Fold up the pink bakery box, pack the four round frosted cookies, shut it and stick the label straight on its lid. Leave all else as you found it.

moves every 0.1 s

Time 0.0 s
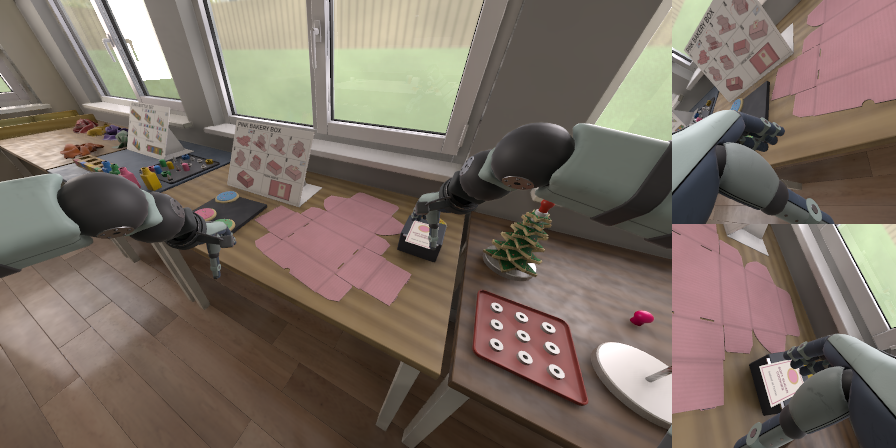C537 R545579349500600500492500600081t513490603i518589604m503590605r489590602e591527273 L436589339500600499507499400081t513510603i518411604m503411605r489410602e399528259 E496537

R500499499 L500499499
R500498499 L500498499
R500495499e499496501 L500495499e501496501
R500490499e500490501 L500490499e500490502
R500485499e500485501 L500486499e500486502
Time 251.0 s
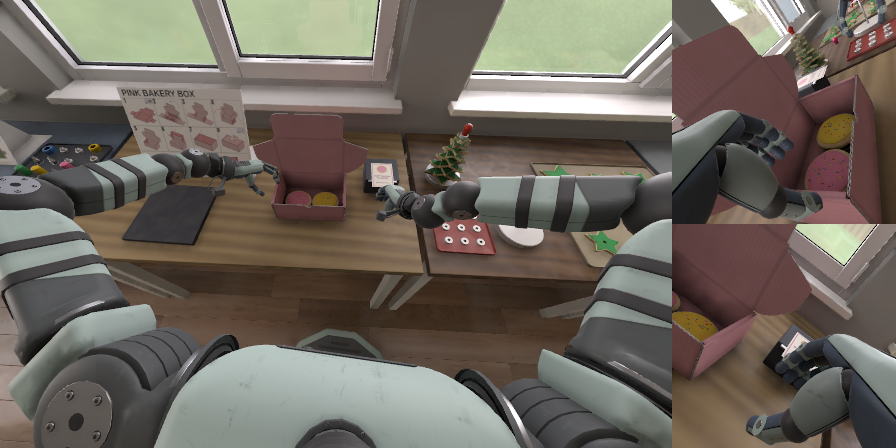C558 R528632347467593514503486599045t512509605i517567605m503566605r489567602e595552287 L445632367540592497426530440045t513492605i517434606m503434605r490433602e390563293 E507558

R503498509502509508500t501504500i500494500m500496500r500497500 L490498503496484492500i500504500m500504500
R503499509502509508500t500501500i500498500m500499500 L490498503496484492500i500502500m500501500
R503499510502509508500t500505500m500499500 L490499503496484492500t500497500m500501500
R503498510502508507500t500503500i500499500m500499500 L490499503496484492500i500501500m500501500
R502499509502508507500t500507499i500496499m500498499 L489498504496484492500t500493499i500504499m500502499
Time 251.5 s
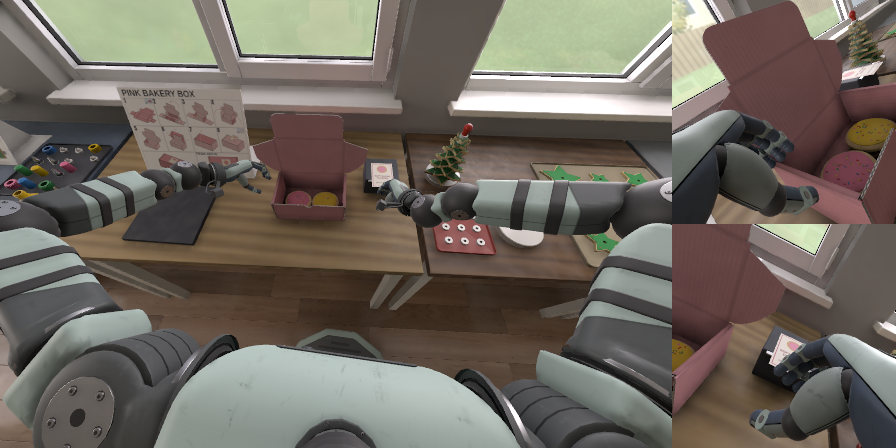C558 R529631354458587524521484596038t513513605i517563605m503564605r489564602e596555288 L440632370553584505453534418038t513487605i517436606m503436605r490436602e385567287 E507558

R502498509502509508500t500502500i500501500m500501500 L490498503496484492500t500498500i500500499m500500499
R503498509502509508500i500502500m500501500 L490499503496484492500m500499500
R503499509502509508500 L490498503496484492500
R503499509502509508500t500499500 L490498503496484492500
R502499509502509508500e499511503 L490498503496484492500
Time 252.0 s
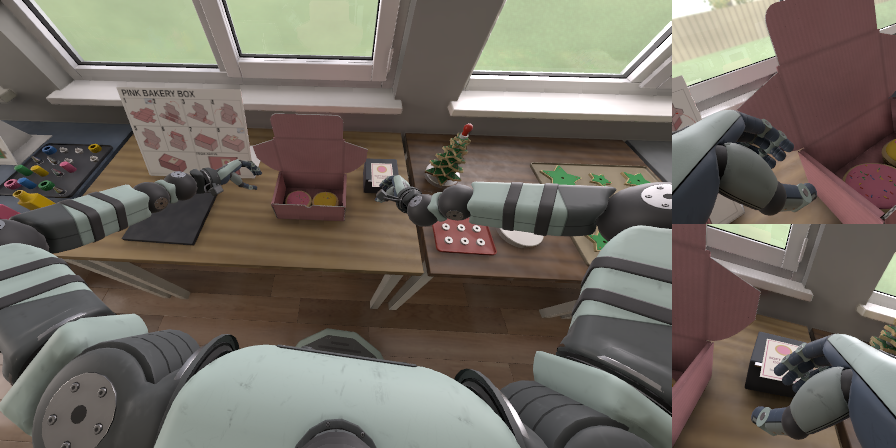C558 R530631360450580534540486591036t513515605i517564605m503564605r489564602e596559289 L434631372563576516485532406036t512485605i517437605m503436605r490436602e381570282 E507558

R502498509502509508500 L490498503496484492500
R503498509502509508500 L491498503496485492500
R502498509502508508500 L491498503496484492500
R502499510502508508500 L491499502496484492500
R503499511502509508500 L490499502496484492500
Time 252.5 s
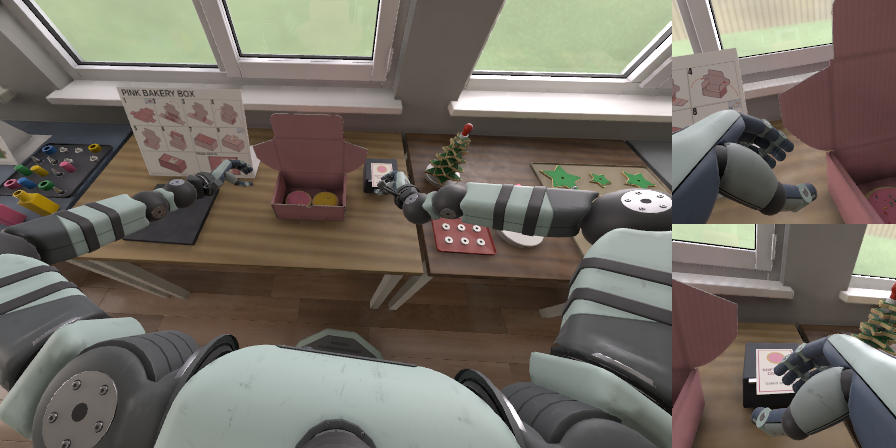C558 R531630366445570545556490582036t512515604i517564605m503564605r489564602e595564291 L429630375567568530519524405036t512485605i517436605m503436605r490436602e379571278 E507558

R503499511502509508500 L490498503495484492500
R502498512502508509500 L490498504495484492500
R502499515503507509500 L492498504496484492500
R502499518504506509500 L492498505496485492500
R502499522504503510500 L491498509497485491500e502502506
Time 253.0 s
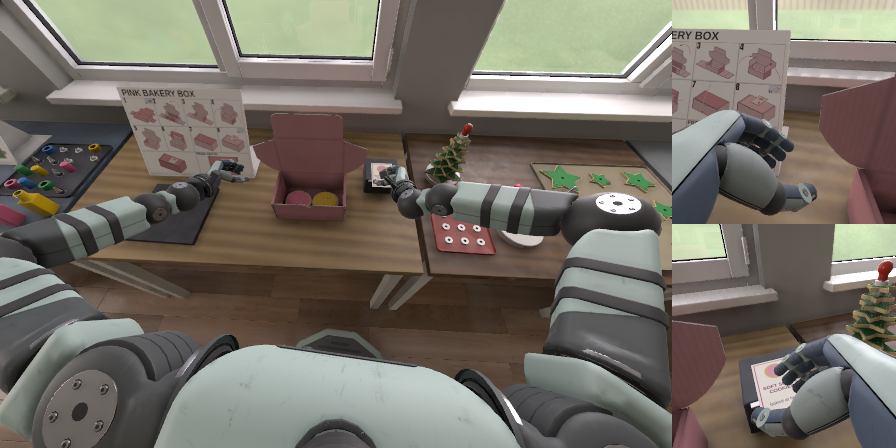C558 R531629375442559557568497573036t512515604i517564605m503564605r489564602e593568293 L423630378566561545549510414036t512485605i517436605m503436605r490436602e378572277 E507558

R501499526505500510500 L492498515498487489500
R501500528505496509500 L496499528500494488500
R500499528506493507500 L500499538503502488500
R500500523505493505500 L503500535504506490500
R501500515504495503500 L503500525504506493500
